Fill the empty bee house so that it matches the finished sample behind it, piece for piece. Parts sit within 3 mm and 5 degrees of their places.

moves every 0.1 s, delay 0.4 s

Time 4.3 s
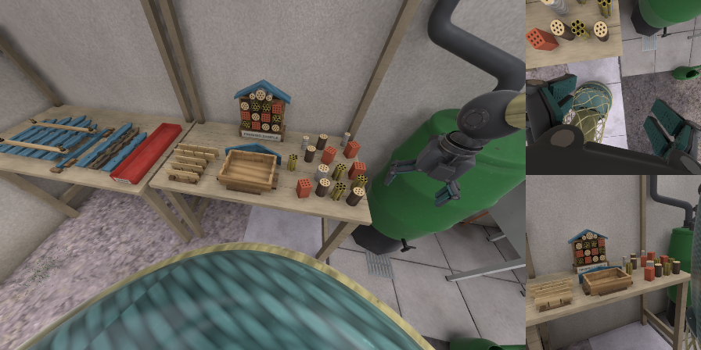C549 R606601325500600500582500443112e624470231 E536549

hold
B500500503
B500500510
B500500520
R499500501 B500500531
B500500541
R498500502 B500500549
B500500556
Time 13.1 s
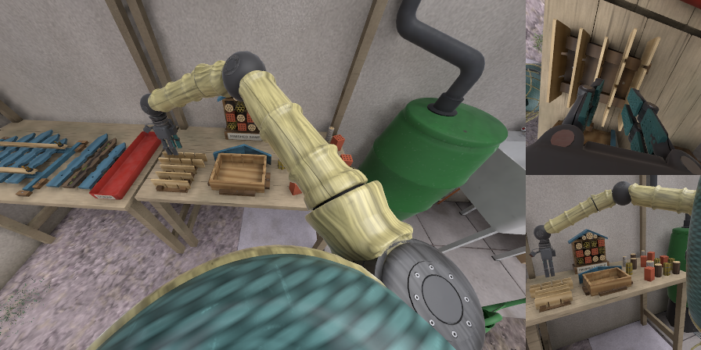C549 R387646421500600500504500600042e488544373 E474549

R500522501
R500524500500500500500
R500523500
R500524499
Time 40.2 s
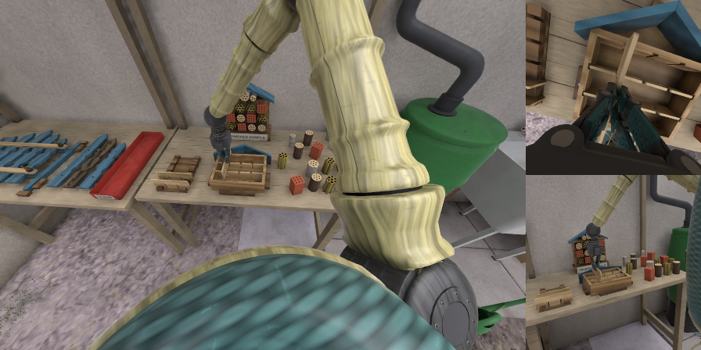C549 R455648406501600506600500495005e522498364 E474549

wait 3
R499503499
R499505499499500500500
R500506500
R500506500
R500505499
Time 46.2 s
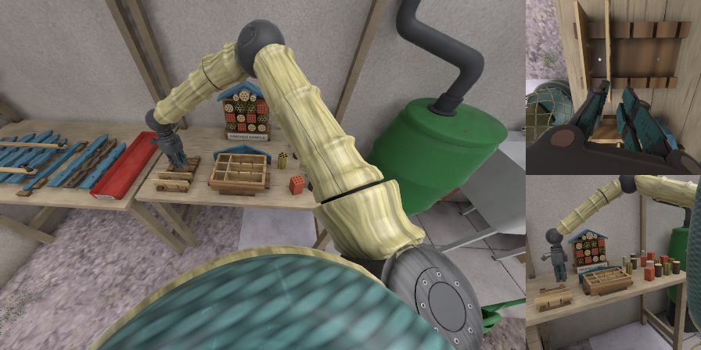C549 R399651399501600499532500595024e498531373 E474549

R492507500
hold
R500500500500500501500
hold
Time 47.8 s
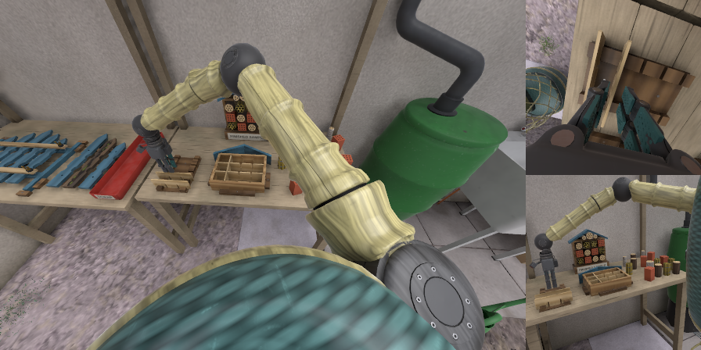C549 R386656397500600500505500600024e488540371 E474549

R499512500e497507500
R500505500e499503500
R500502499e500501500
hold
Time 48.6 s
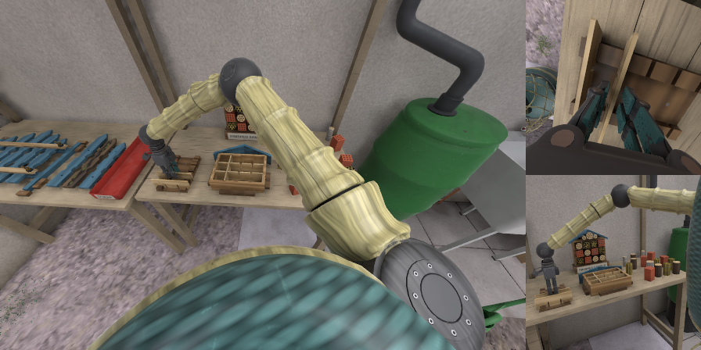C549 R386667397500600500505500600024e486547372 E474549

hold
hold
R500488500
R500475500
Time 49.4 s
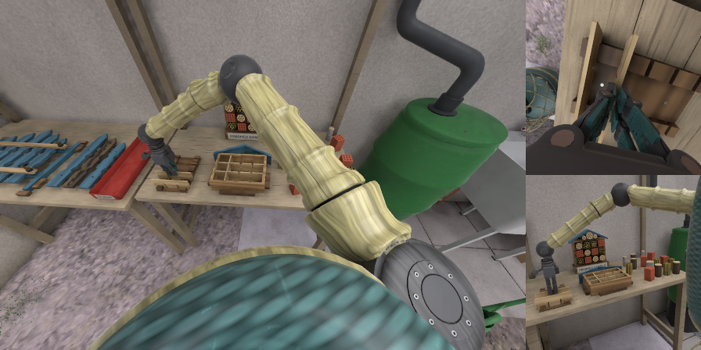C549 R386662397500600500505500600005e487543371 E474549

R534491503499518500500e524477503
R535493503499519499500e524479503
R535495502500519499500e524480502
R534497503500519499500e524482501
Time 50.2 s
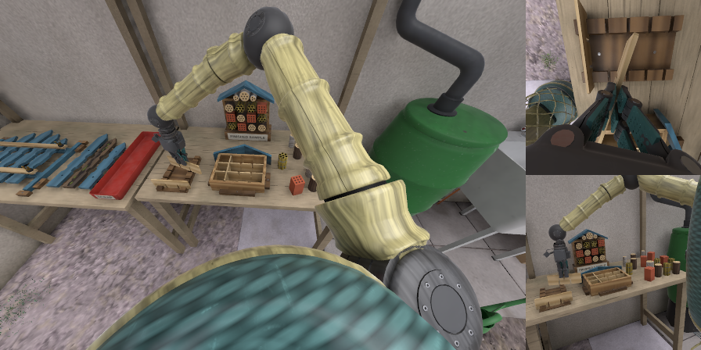C549 R406646399500600500540500592005e503525373 E474549

R534498503500519500500e522484498
R535498503501519501500e522483497
R535498503501519501500e520482495
R534497503501519500500e517482494
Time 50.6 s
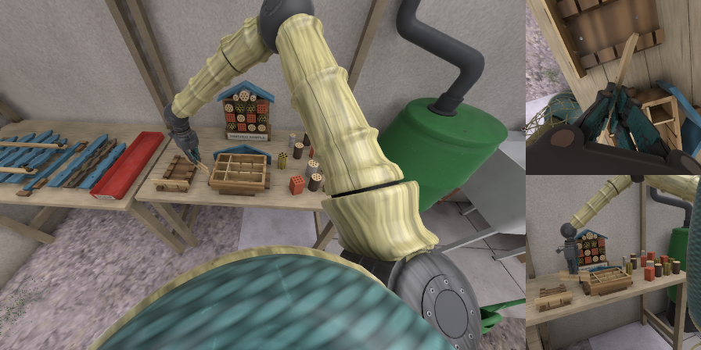C549 R423645401500600500567500574005e514515372 E474549

R534498503501519500500e516483493
R534498503501519500500e515483492
R534498503501519500500
R534499503501519500500
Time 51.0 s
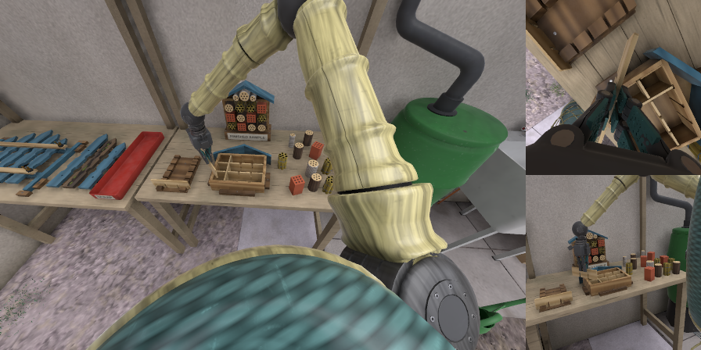C549 R438644402499600502586500552005e523507370 E474549

R534500502501519500500
R534501503501519500500e509486491
R533503503501518499500e508489493
R531505503501516499500e507492496
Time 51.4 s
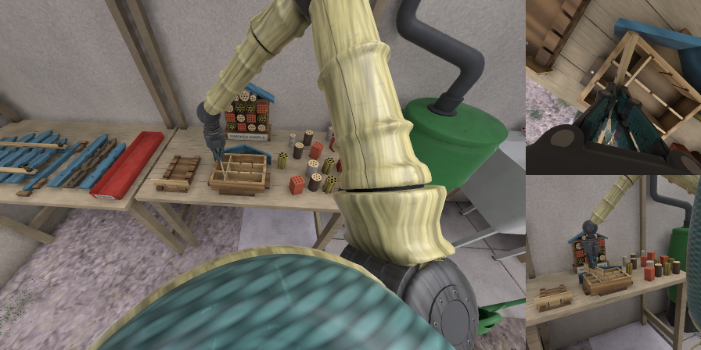C549 R452644404499600504597500525005e529500367 E474549

R521508502500510500500e504497499
R513509500500505500500e501501501
R505506500e499502501
R501501500e499501500
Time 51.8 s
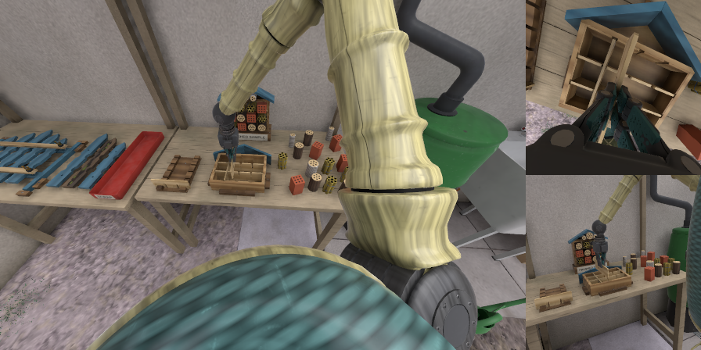C549 R467645405500600506600500499005e533495364 E474549

Re499500500
hold
hold
hold
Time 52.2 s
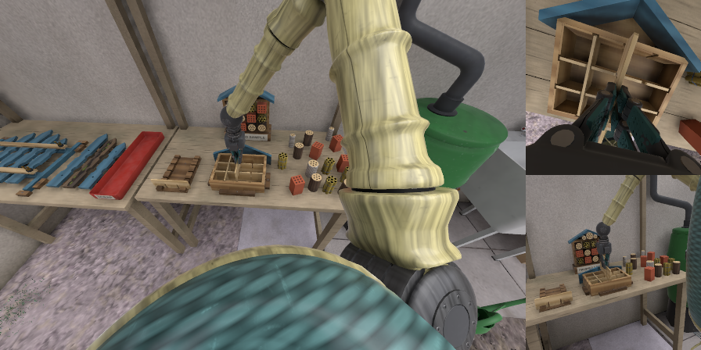C549 R470648405500600506600500494005e533495364 E474549

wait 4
R500502500
R500505499
R500507499
R499507499
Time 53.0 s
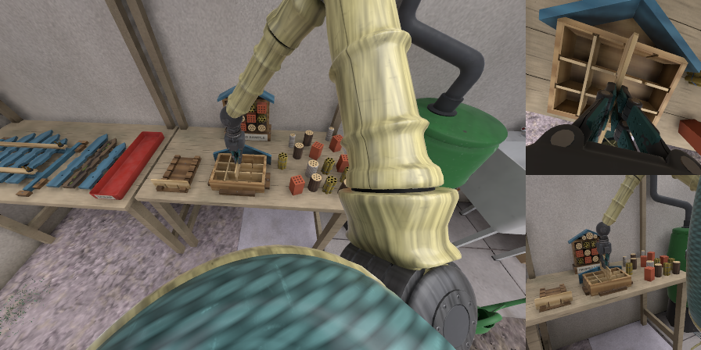C549 R470648405500600506600500495005e533495364 E474549

R499505499
R500504498499500500500
R500504499
R500505501498500500500
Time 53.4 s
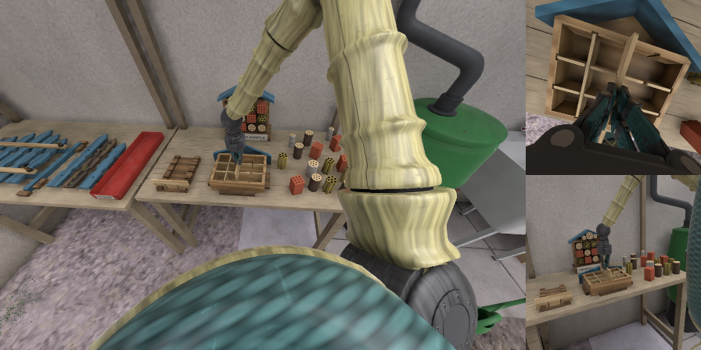C549 R470650405501600506600500495005e532496365 E474549

R500507501497500500500
R500509502497500500500
R501512501497500500500
R500513501
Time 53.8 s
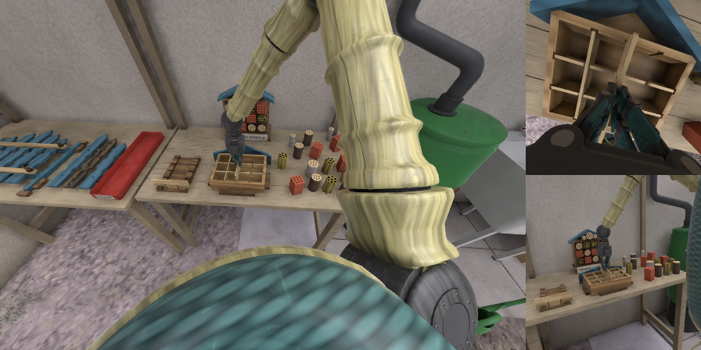C549 R470652405501600505600500495005e531498366 E474549

R500514501
R499514500
R499513499
R500512499e498509505
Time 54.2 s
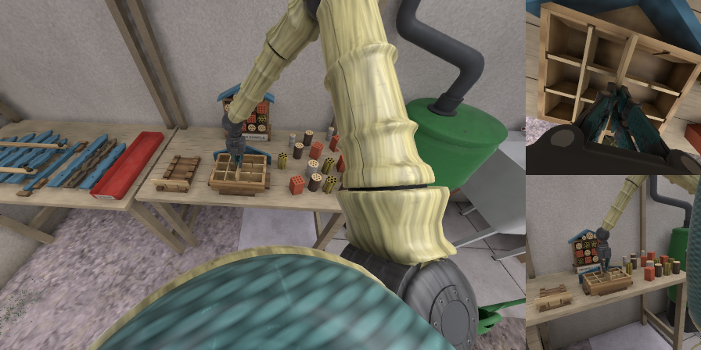C549 R470656405501600500600499495005e533502369 E474549

R500510500e500508505
R500507500e498506503
R500505500e498503501
R500504499e498503501
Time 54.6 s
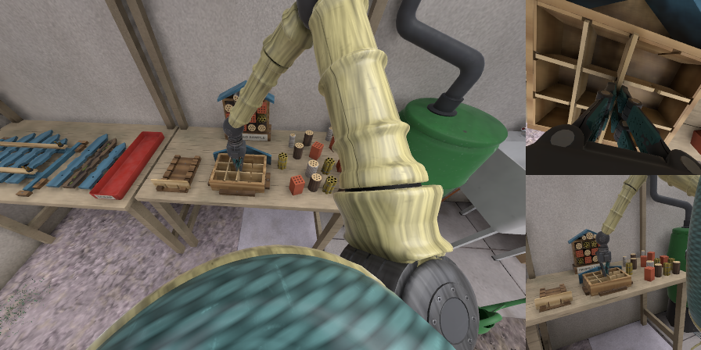C549 R470662405501600500600499495005e531506371 E474549

Re499502501
R500501500
hold
hold
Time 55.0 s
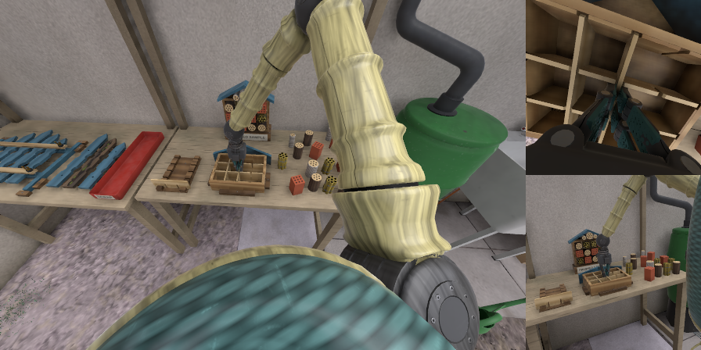C549 R470665406501600500600499495005e530509373 E474549

hold
R500500500
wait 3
R500500500500500500510
hold
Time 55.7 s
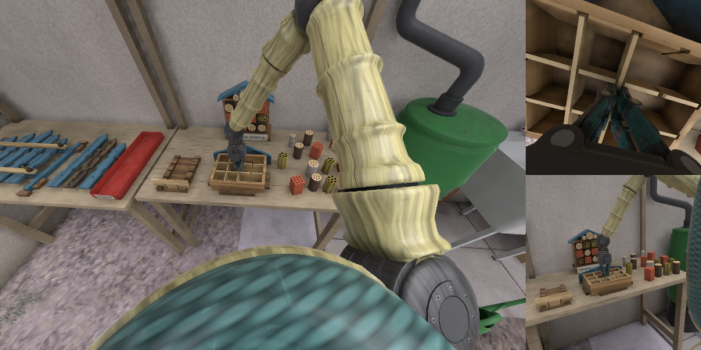C549 R470665406501600500600499495005e530509373 E474549

hold
hold
R499495499
R499486499
R497475499500499500500
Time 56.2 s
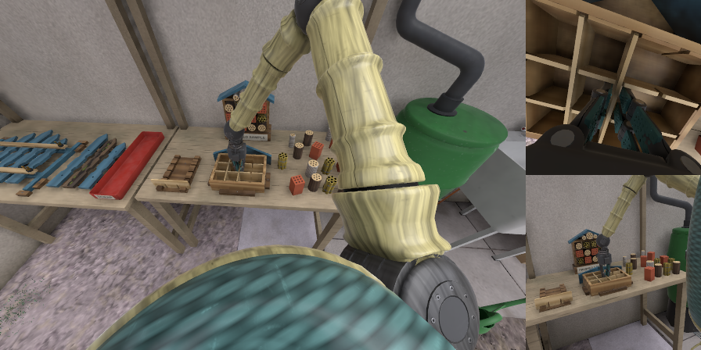C549 R470666406501600500600499495016e530509373 E474549

R491466497500496500500
R483467495500493500508e508487493
R473478494500487500500
R468490493499483500500
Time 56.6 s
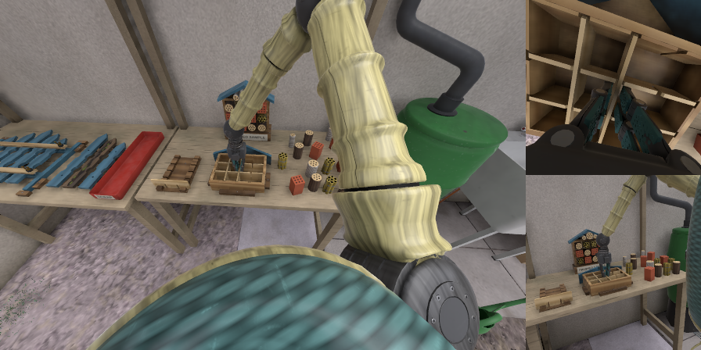C549 R470662405501600500600499495016e532505371 E474549

R465497492499481500500
R465499491500481500500
R465499490500481500500e484511504
R466500491500482500500e485513505
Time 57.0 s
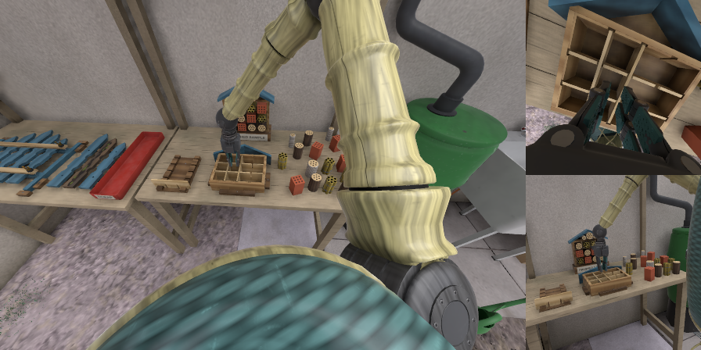C549 R463651404500600501600500506024e533502369 E474549

R467501492500482501500e485513504
R466501492500481501500e483512503
R466500491500481500500e482513503
R466499492500482500500e482513503
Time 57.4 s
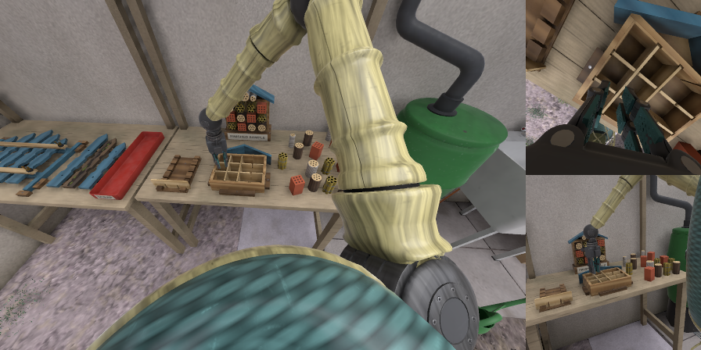C549 R447650400501600500593499537024e525507371 E474549

R466500492500482501500e482514503
R466500492500481501500e482514502
R467501491500481500500e481515501
R467500491500482500500e481514500
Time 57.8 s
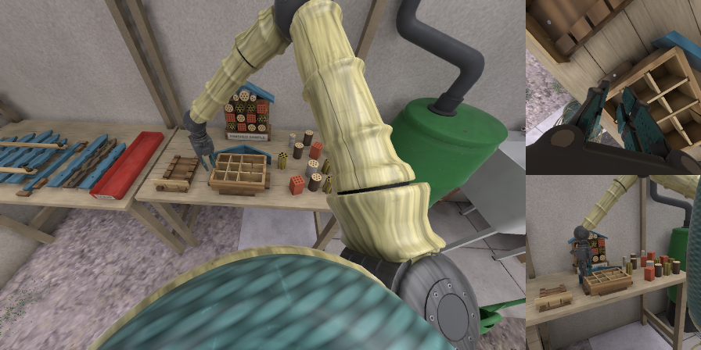C549 R434650397501600500581499558024e519511372 E474549

R466500492500482501500e481514500
R466500492500482501500e480515500
R466501491500481500500e478516499
R466502491501481500500e478516498
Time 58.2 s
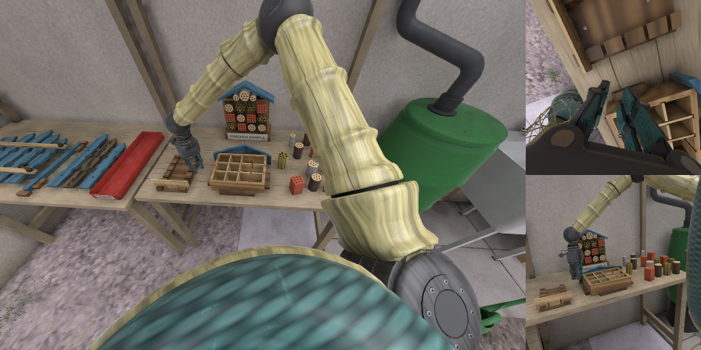C549 R418650393501600500559500581024e508519372 E474549

R466503491501482501500
R466504492500482501500
R468506492500483500500
R473508493500486500500
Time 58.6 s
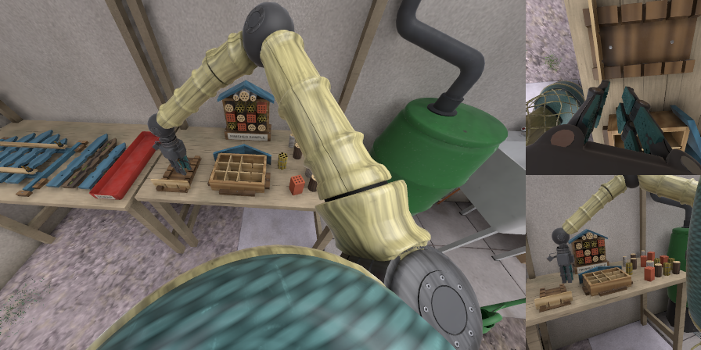C549 R403650389501600499535500594024e499526372 E474549

R482509495500493501500
R491508498500498501500e494511501
hold
R500501500
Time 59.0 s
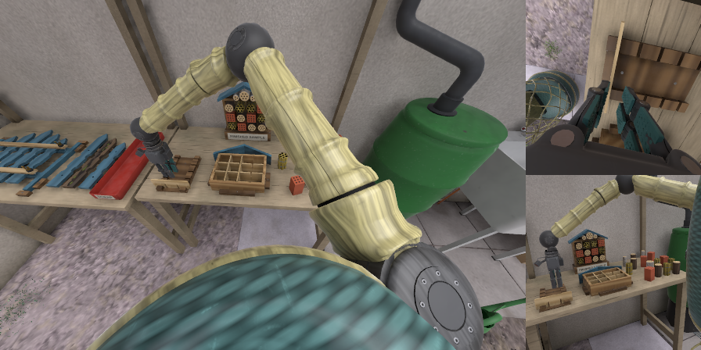C549 R390652386501600500512500599024e491532370 E474549

hold
hold
hold
hold
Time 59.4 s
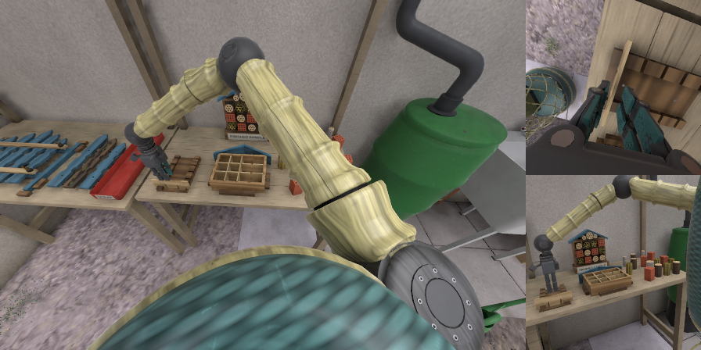C549 R385656384501600499505500600024e487537370 E474549

hold
hold
hold
hold
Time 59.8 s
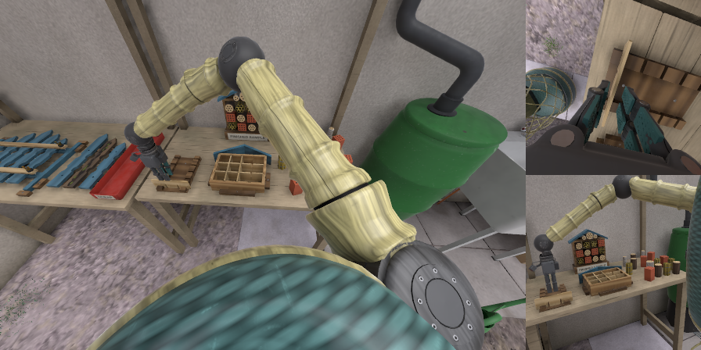C549 R385656385501600500505500600024e487537370 E474549

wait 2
R499507500
R499513501
R499517501
R499516500
R499515499
R500513499
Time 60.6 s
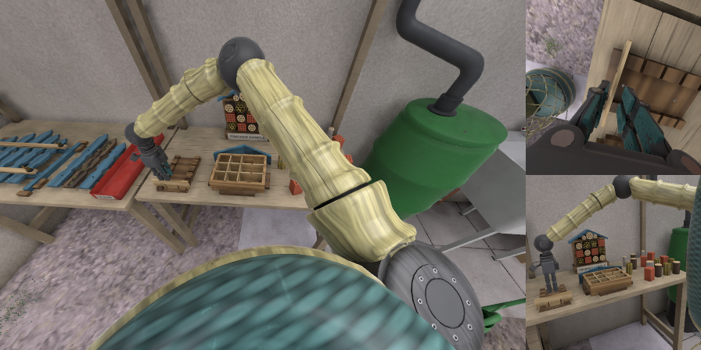C549 R385656385500600500505500600024e487537370 E474549

R500511500
R500508500
Re502505502
hold
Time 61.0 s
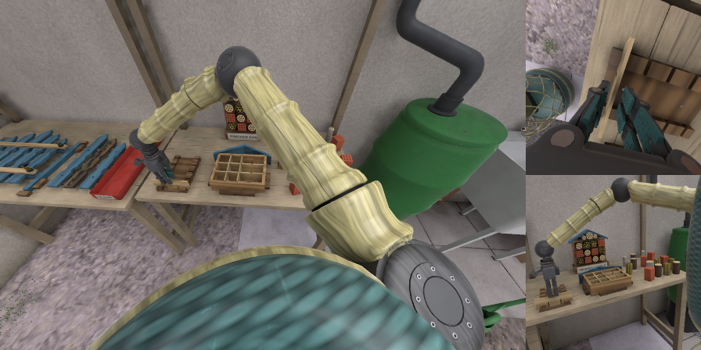C549 R385663385501600500505500600024e485541370 E474549

hold
R500499500500499500476
hold
hold
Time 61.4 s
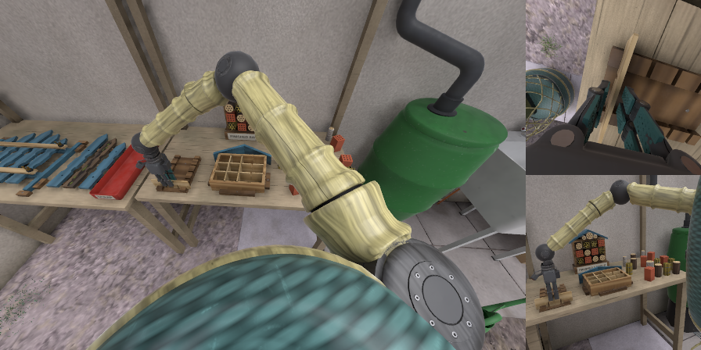C549 R385667385501600500505500600024e484544370 E474549

hold
hold
hold
R500488500
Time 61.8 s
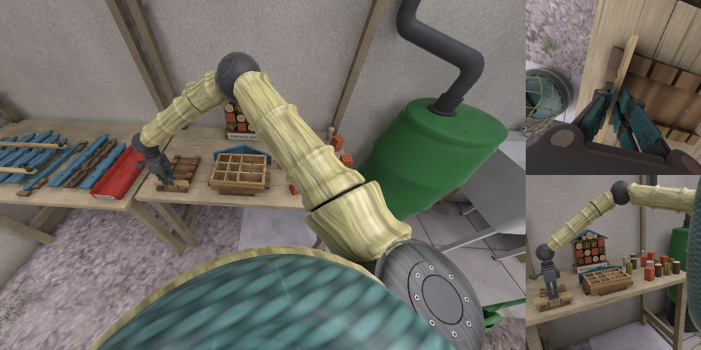C549 R385667385501600500505500600005e485544371 E474549

R501475500
R503461500
R508456500501498500500e516471499
R521465504500492500500e528476506
R535481508500485500500e537484512
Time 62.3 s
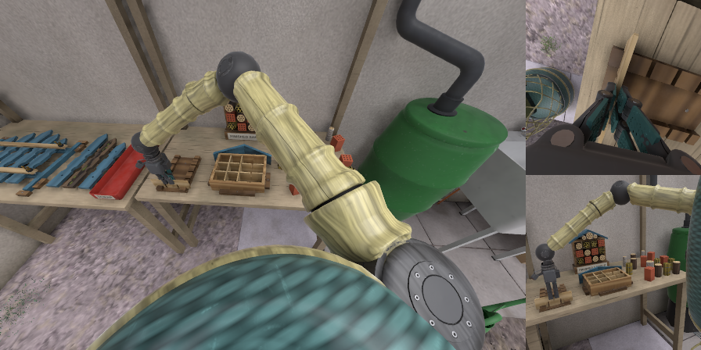C549 R385665385501600500505500600005e485543370 E474549

R542491509499481500500e541489514
R543494509499481499500e540492513
R542495508500481499500e540494512
R541496508500481500500e540494510
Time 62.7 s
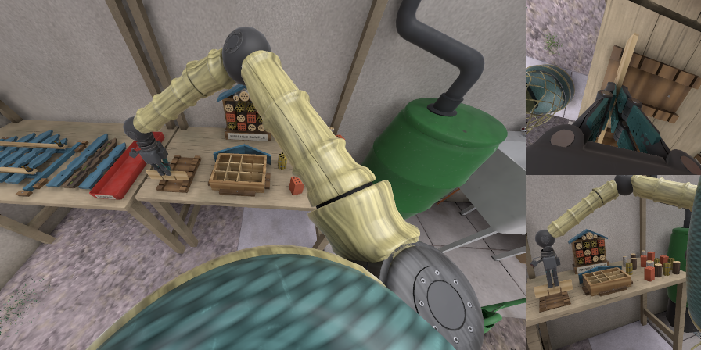C549 R389649386500600501500499600005e493532371 E474549

R541498508500481500500e540496509
R542498509500481499500e540499509
R542498508500481499500e541500508
R541498508500480500500
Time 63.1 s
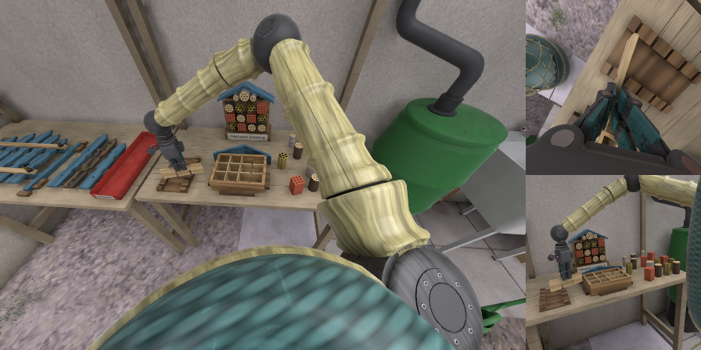C549 R410646390500600500468500595005e515527378 E474549

R541498508499480500500
R542498508499481500500
R542498509499481500500e545505504
R541498508499481501500e546508503
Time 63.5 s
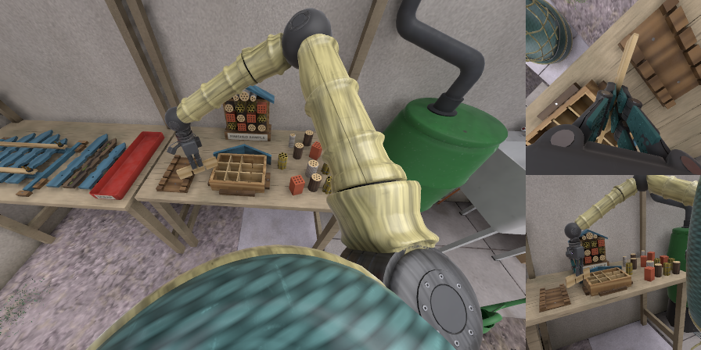C549 R425645393500600500446500584005e528526381 E474549

R542498508499481501500e545506500
R542498508498481500500e543505498
R542498508498481500500e542506497
R541499508499481500500e541507496
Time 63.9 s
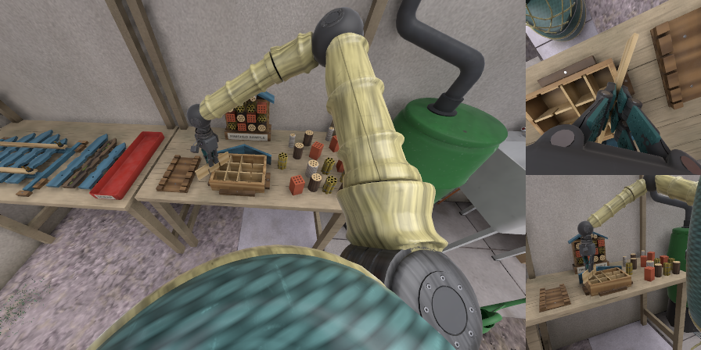C549 R443645397499600499424500565005e547527383 E474549

R541500508499481500500e541509495
R541501508499481500500e539510494
R539504508499483500500e535510494
R534506507500485499500e530508494
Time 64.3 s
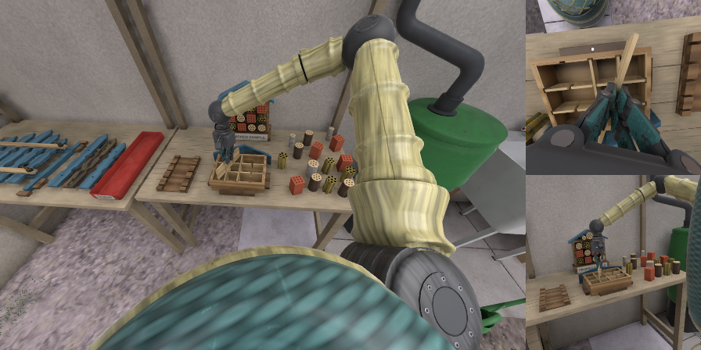C549 R461644401498600496409500540005e566529382 E474549

R524508505500490499500
R513509502
hold
R501502500
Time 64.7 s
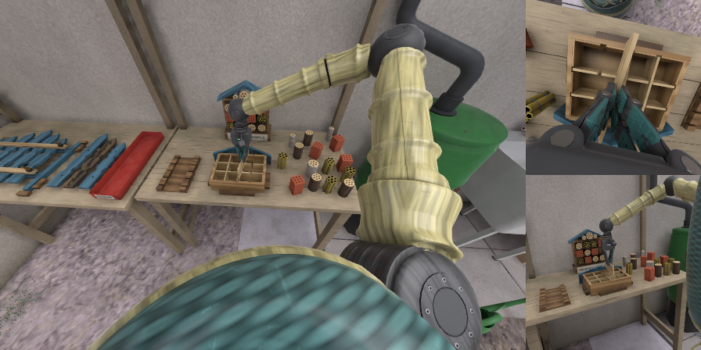C549 R480645405499600495401500511005e586534379 E474549

hold
hold
R499499499
hold
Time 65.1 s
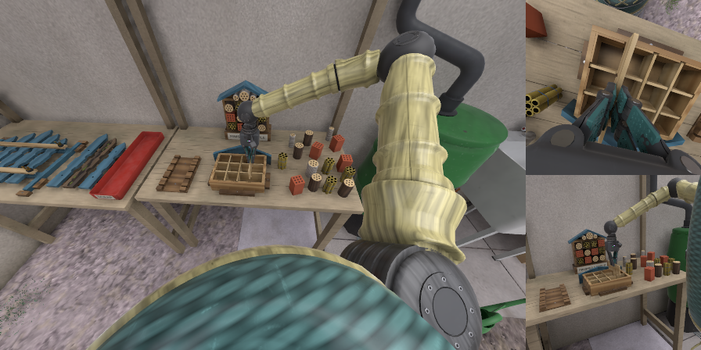C549 R486648406500600494400500505005e588536379 E474549

hold
hold
hold
hold
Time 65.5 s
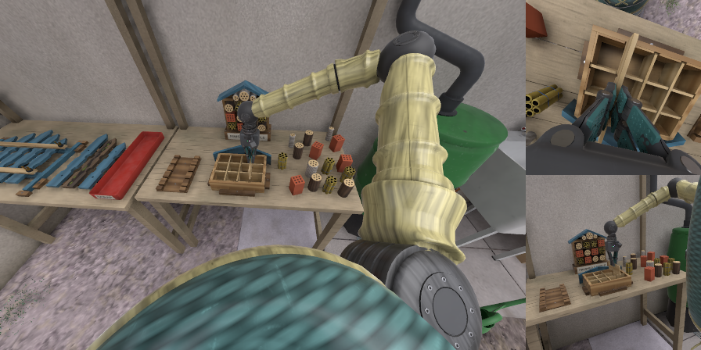C549 R486648406500600495400500505005e588536379 E474549

hold
R499503499
R498505498
R498506498
R499506499
R500505500
R500504501
R499504500501500500500
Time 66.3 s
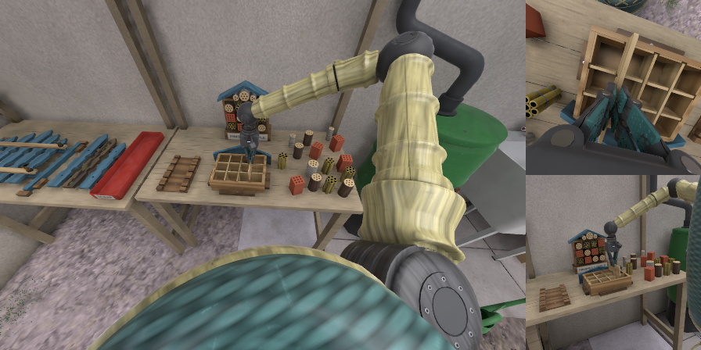C549 R485649405500600495400500505005e587536379 E474549

R499505499502500500500
R499507498503500500500
R500509498503499500500
R500511498502499500500e498505502
